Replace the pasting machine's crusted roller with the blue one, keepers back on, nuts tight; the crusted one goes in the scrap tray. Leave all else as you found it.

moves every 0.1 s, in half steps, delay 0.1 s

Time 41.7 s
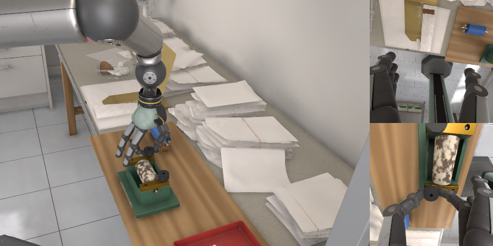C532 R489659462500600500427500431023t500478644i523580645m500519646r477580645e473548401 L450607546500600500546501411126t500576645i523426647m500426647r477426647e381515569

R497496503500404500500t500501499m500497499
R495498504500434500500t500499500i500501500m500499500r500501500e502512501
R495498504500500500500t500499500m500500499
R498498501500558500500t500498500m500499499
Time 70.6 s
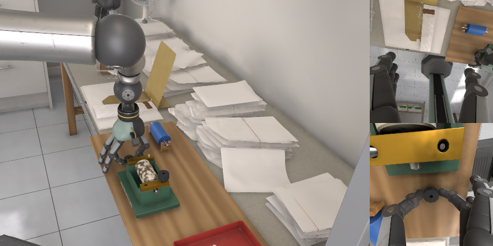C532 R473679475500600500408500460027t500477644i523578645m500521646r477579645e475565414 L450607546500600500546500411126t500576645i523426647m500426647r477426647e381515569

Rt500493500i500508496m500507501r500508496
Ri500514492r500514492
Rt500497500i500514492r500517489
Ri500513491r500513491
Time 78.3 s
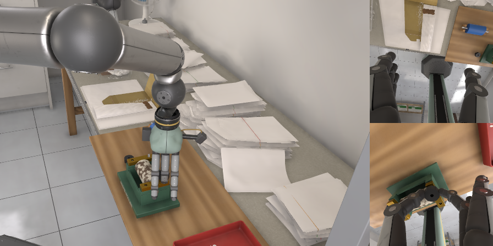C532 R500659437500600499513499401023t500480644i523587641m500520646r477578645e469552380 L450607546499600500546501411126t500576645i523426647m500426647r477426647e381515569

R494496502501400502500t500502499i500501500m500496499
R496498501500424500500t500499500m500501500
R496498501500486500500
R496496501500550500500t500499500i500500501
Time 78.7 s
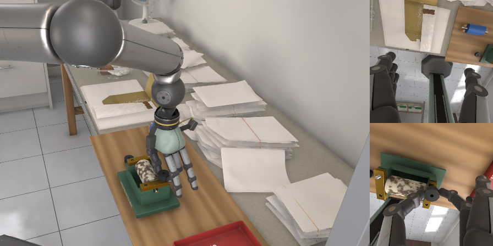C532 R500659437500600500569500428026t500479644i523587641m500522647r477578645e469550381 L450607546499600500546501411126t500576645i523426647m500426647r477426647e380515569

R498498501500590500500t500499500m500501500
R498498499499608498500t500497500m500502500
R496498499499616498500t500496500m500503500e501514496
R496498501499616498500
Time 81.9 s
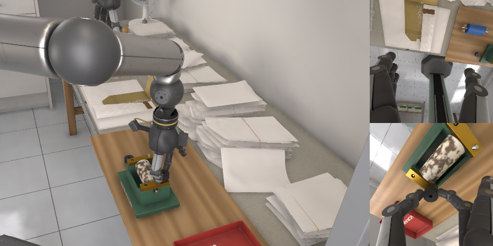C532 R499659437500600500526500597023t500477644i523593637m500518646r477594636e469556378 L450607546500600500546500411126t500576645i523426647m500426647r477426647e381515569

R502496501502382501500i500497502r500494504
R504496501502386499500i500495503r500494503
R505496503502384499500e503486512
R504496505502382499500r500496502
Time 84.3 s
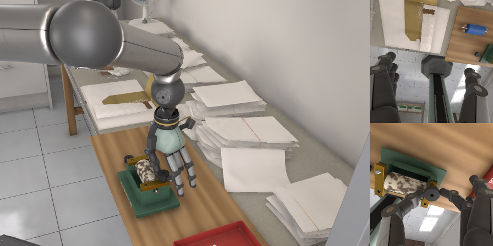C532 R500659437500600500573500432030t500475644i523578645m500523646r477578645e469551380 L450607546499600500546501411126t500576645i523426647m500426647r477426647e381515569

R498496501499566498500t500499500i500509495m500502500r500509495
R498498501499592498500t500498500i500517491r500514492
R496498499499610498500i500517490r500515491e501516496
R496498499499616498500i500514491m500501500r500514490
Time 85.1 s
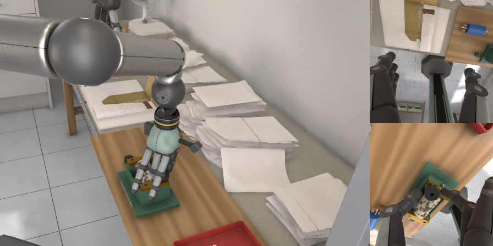C532 R500659437499600500435500424035t500473645i523599632m500526646r477601630e469556378 L450607546499600500546501411126t500576645i523426647m500426647r477426647e380515569

R498496501499616498500i500504496
R496500499499614498500
R498500501499616498500e503508503
R498498501498616501500e505496509
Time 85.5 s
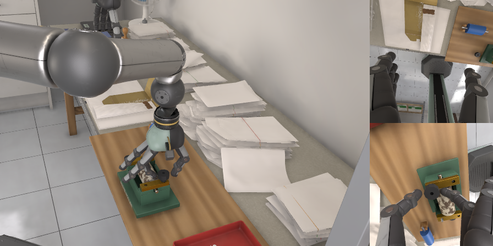C532 R500658437500600500400500502035t500473645i523599632m500526646r477602629e468559376 L450606546499600500546501411126t500576645i523426647m500426647r477426647e381515569

R498498501500616500500e503494510
R496498501499614498500
R496496501499616498500e502500506
R496498499500614500500e502496508
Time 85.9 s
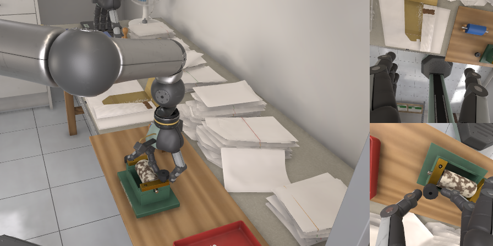C532 R500658437500600500429500571035t500473645i523599632m500526646r477602629e469559377 L450607546499600500546501411126t500576645i523426647m500426647r477426647e381515569

R498498501500616500500
R498498501499616498500e502506506
R498498499498616499500e504496505
R498496501500614500500
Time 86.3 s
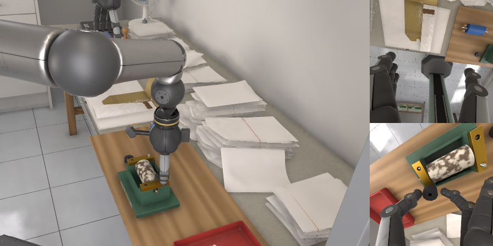C532 R500659437500600500509500600035t500473645i523599632m500526646r477602629e469559377 L450607546499600500546501411126t500576645i523426647m500426647r477426647e381515569

R496498501500616500500t500502500i500504497m500499500e501506504
R498500499499616498500t500505500m500496500e502492506
R498496501499612498500t500505500
R496496501499602498500t500505500m500496500
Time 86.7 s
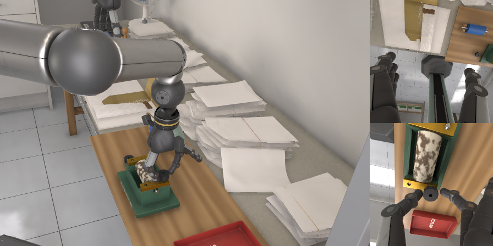C532 R500658437500600500583500556031t500475645i523602630m500524646r477602629e469559377 L450607546499600500546501411126t500576645i523426647m500426647r477426647e381515569

R496500501500574500500t500499500m500496501
R498498501500512500500t500498500m500496501e503494510
R498498501500450500500t500504499i500499501m500497499
R498496501500410500500t500509497i500496503m500491496r500496504
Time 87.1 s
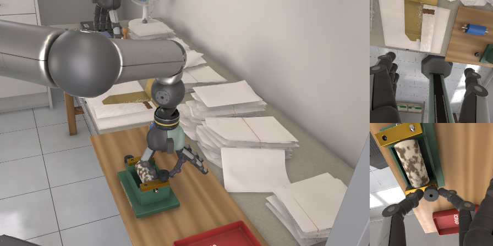C532 R500659437500600500594500535026t500476645i523603629m500520647r477602629e469559377 L450607546499600500546501411126t500576645i523426647m500426647r477426647e381515569

R496496501500390500500t500513496i500494505m500486494r500494505
R498496501500384500500i500494505m500485494r500494505e503484512
R498496501501384502500i500494505r500494505
R501496502501384502500i500494505r500494505
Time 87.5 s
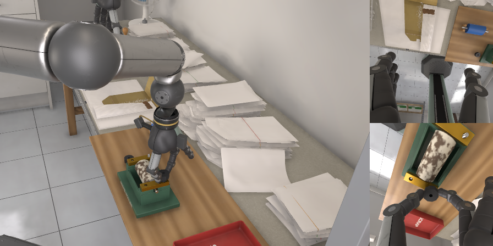C532 R500659437500600500545500589023t500478645i523597634m500519646r477597634e469557377 L450607546499600500546501411126t500576645i523426647m500426647r477426647e381515569

R501496502500386500500i500493505r500493505
R501496502502384499500i500494504
R501496502502384501500
R501496502501384502500i500496502r500496502
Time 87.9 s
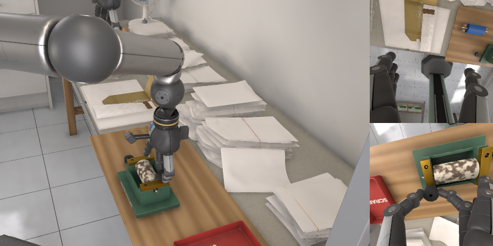C532 R500659436500600500460500592023t500478645i523589640m500519646r477589640e469555378 L450607546500600500546501411126t500576645i523426647m500426647r477426647e381515569

R501496504500386500500i500496502r500496502e504482514
R501496504502384499500i500495502r500496502
R499496504502384499500i500495503r500495503
R499496504502386499500i500495503r500495502e502502506
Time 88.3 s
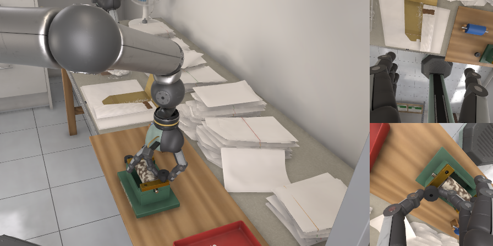C532 R500659436500600500402500518023t500479645i523583643m500519646r477584642e469551379 L450607546500600500546501411126t500576645i523426647m500426647r477426647e381515569

R499496504501382502500
R499496504501384502500
R497496505502386499500r500497501e501504504
R497496505502386499500
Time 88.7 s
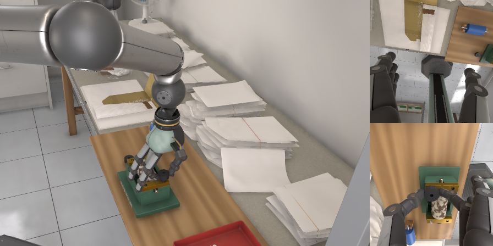C532 R500659436500600500424500435023t500479644i523580645m500520646r477580644e469551379 L450607546499600500546501411126t500576645i523426647m500426647r477426647e381515569

R497496505501384502500e504502505
R497496505501384502500e504506505
R497496503500386500500
R495496504500386500500e502498506
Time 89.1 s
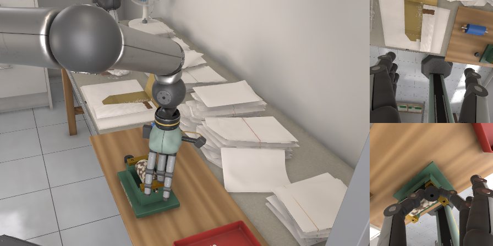C532 R500659437500600500490500400023t500480644i523580645m500520646r477578645e469552380 L450607546499600500546501411126t500576645i523426647m500426647r477426647e381515569

R497496503501386502500t500507498i500500499m500487496e503504503
R496496501501400502500t500502499i500500499m500496499
R496496501500424500500t500499500i500501500m500500499
R496496501500486500500i500501500m500501500
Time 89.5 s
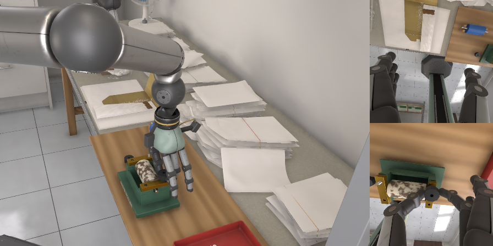C532 R500658437500600500564500423025t500479644i523579644m500521646r477578645e469551380 L450607546500600500546501411126t500576645i523426647m500426647r477426647e381514569

R498498501500552500500t500499500
R498498499499590498500t500499500m500500499
R498498501499608498500t500496500i500501500m500502500r500502499
R496498501500614500500t500495500m500504500e501514498
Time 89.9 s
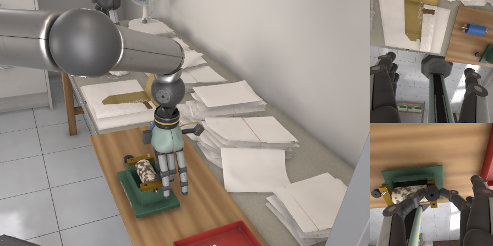C532 R500658437500600500527500404028t500478645i523580645m500523646r477578645e469553379 L450607546499600500546501411126t500576645i523426647m500426647r477426647e381515569

R496498501499614498500
R498498501499616498500i500504498r500505498
R498498501499614498500i500512492m500500501r500512494
R498498501499614498500i500512492m500499500r500514492e502512506
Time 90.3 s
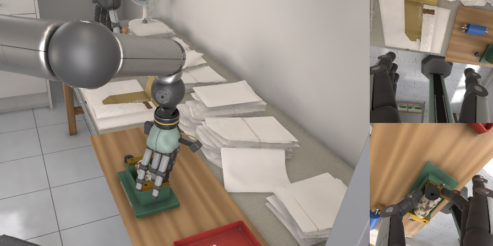C532 R500658437500600500443500418035t500473645i523583643m500526646r477582643e469557377 L450607546500600500546501411126t500576645i523426647m500426647r477426647e381514569

R496498501500614500500t500499500i500509494m500499500r500513491
R496496501500618500500i500511492r500512491
R498498499498616499500i500509493r500509493e504500505
R498498501498614499500i500507494e504490507
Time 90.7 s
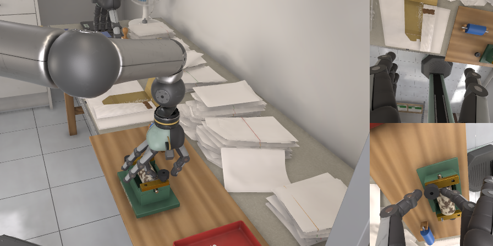C532 R500658437500600500400500492035t500473645i523597634m500526647r477598632e468559376 L450607546499600500546501411126t500576645i523426647m500426647r477426647e381515569

R499498502499614498500
R496498501500616500500e501506504
R498498499500616500500i500502498r500501499e502494506
R498498501499616498500
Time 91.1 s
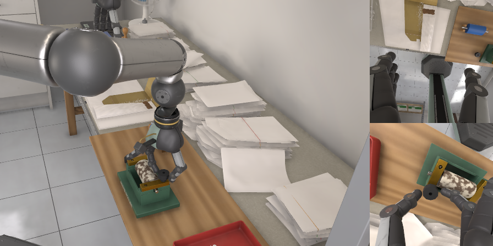C532 R500658437500600500429500571036t500472645i523601631m500526647r477602630e469559377 L450607546499600500546501411126t500576645i523426647m500426647r477426647e381515569

R496498501499616498500
R496498499499614498500e502494506
R498498499498614501500
R499496502500614500500
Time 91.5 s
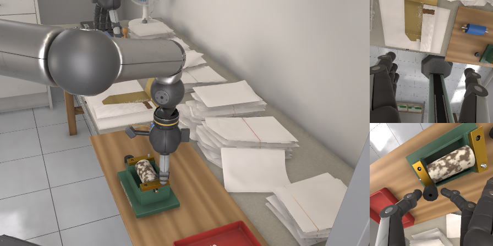C532 R500658437500600500509500600036t500472645i523601631m500526647r477602629e468559377 L450606546500600500546501411126t500576645i523426647m500426647r477426647e381515569

R496498501499616498500t500501500i500502498m500498500e501506504
R498498499499616498500t500504500m500495500
R498496501499612498500m500495500e502494508
R498498501500600500500t500504500i500502498m500495500e503490512
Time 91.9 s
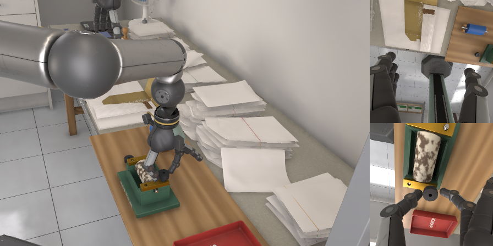C532 R500658437500600500583500556031t500474645i523601631m500523647r477603629e468560376 L450607546499600500546501411126t500576645i523426647m500426647r477426647e381515569

R499496502500580500500t500504500m500495500
R498498501499548498500t500501500i500502498m500497499
Rt500505499i500500499m500492497r500497503
R496498499500502500500t500508497i500497502m500486494r500494505
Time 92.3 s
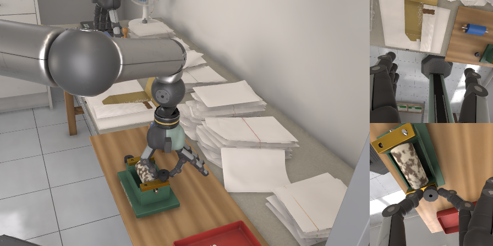C532 R500658437500600500599500510026t500476645i523600632m500520647r477602629e469559377 L450607546499600500546501411126t500576645i523426647m500426647r477426647e381515569

Rt500510496i500495504m500485494r500494505
R496498499500494500500t500510497i500495504m500484494r500494505
R496498499500466500500i500496503r500494505
R496496499500432500500r500493505e503488512
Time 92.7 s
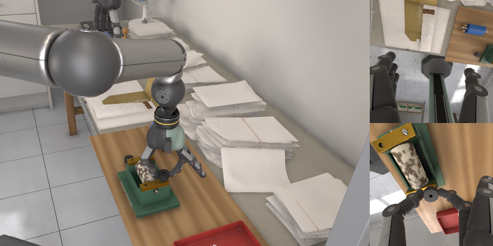C532 R500658437500600500599500515024t500478644i523592638m500519646r477596635e468559377 L450607546499600500546501411126t500576645i523426647m500426647r477426647e381515569

R498496499500406500500i500498501r500493505
R498498499500390500500i500498501
R499498498500386500500t500510497r500495503e503486512
R499496498501384502500i500496502r500497502
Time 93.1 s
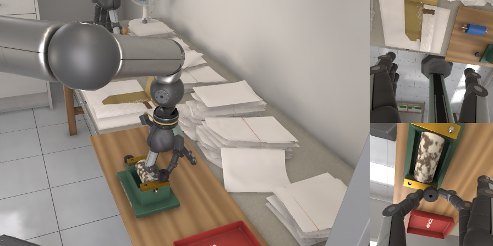C532 R500658437500600500564500577023t500478644i523589640m500519646r477589640e469557377 L450607546500600500546501411126t500576645i523426647m500426647r477426647e381515569

R502498499501384502500
R502498499500382500500i500495503r500498501e503486512
R502496501502384499500i500495503r500499500
R502496501502384499500e502480516
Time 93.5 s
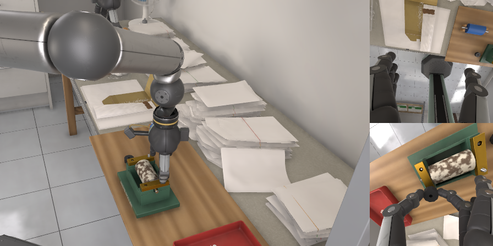C532 R499658437499600500482500598023t500478644i523584642m500519646r477585642e469554378 L450607546500600500546501411126t500576645i523426647m500426647r477426647e381515569

R503496503500384500500i500498501r500498501e503488512
R503496503500382500500r500496502
R504498505502382499500
R502496506502382499500e502504506
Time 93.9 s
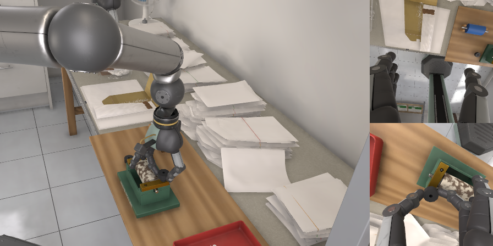C532 R499658436499600499413500549023t500478644i523581644m500519646r477583643e469551379 L450607546500600500546501411126t500576645i523426647m500426647r477426647e381515569

R502496506502384499500i500499500r500497501
R500498508502384501500
R500496508502382501500e504506505
R498496509502380499500i500498501r500498501
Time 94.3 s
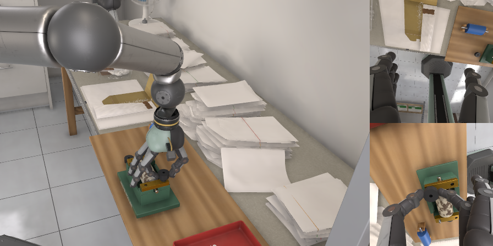C532 R500658436500600500406499465024t500478644i523580644m500519646r477579645e469551379 L450607546499600500546501411126t500576645i523426647m500426647r477426647e381515569

R498498509502382499500
R496496509501382502500e504504507
R494496508501382502500e503500510
R493498506502380501500e502500506
